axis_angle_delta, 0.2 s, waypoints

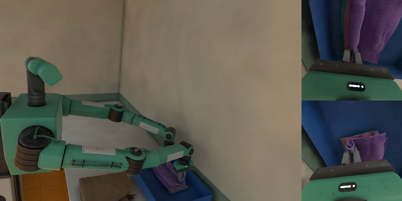R 815 -110 58, 3 1 -100, -99 -15 -3, 11. L 787 65 57, 1 0 -100, -99 -13 -1, 11. Base. Camera 248 -1048 889, 31 90 -32, 95 -29 11

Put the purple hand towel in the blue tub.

right position: 0.0 0.0 -0.1; rotation: 0.10 -0.99 0.14 0.2; gripper: 0.6
left position: 0.0 0.1 0.1; rotation: -0.22 0.97 -0.05 0.1; gripper: 0.6
base: 0.0 0.0 0.0
